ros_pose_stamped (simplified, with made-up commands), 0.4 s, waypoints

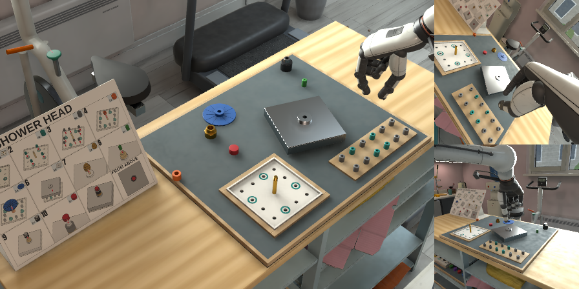R 507 -151 1050, 0 -1 -100, 92 40 -1, 6, tips 22 47 177, 22 86 178, 9 62 105, -14 57 94, -30 56 85. Base. Camera -118 938 2008, 54 -48 -69, -67 -74 0
pose: {position: {x: 0.5073, y: -0.1512, z: 1.0502}, orientation: {x: 0.549, y: 0.836, z: -0.005, w: 0.002}}
gripper: {position: 0.0064}
thumb: {thumb_x: 0.0218, thumb_y: 0.0467, thumb_z: 0.1769}
index: {index_x: 0.0221, index_y: 0.0865, index_z: 0.1778}
middle: {middle_x: 0.0090, middle_y: 0.0623, middle_z: 0.1055}
ring: {ring_x: -0.0139, ring_y: 0.0568, ring_z: 0.0935}
little: {little_x: -0.0302, little_y: 0.0556, little_z: 0.0845}
base: {forward: 0.0000, left: 0.0000, turn_left: 0.000}

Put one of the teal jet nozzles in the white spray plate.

pose: {position: {x: 0.4985, y: -0.1652, z: 1.0141}, orientation: {x: 0.433, y: 0.901, z: -0.003, w: -0.002}}
gripper: {position: 0.0062}
thumb: {thumb_x: 0.0218, thumb_y: 0.0466, thumb_z: 0.1769}
index: {index_x: 0.0219, index_y: 0.0872, index_z: 0.1784}
middle: {middle_x: 0.0089, middle_y: 0.0621, middle_z: 0.1054}
ring: {ring_x: -0.0140, ring_y: 0.0569, ring_z: 0.0934}
little: {little_x: -0.0299, little_y: 0.0557, little_z: 0.0846}
